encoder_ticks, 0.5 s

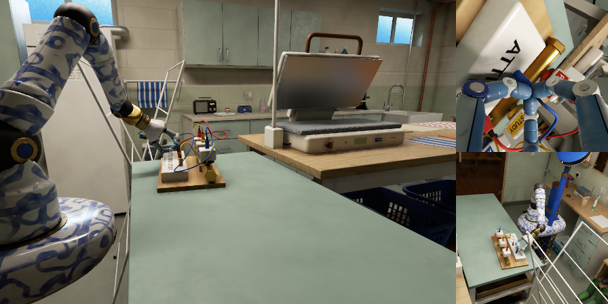R joints -52 33 16 106 -88 48 122, 448 438 87, 77 12 -62, 61 12 78, 3, tips 0 -10 131, 9 3 132, -9 3 133. Torso joints 495. Base. Camera 302 -601 298, 32 92 -23, 94 -33 -1
1455,2423,2229,3258,1043,2593,3437,3,0,-10,131,9,3,132,-9,3,133,495,0,0,2048

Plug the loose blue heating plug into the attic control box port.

1456,2419,2230,3260,1046,2593,3435,15,0,-16,132,14,8,132,-14,9,132,495,0,0,2048
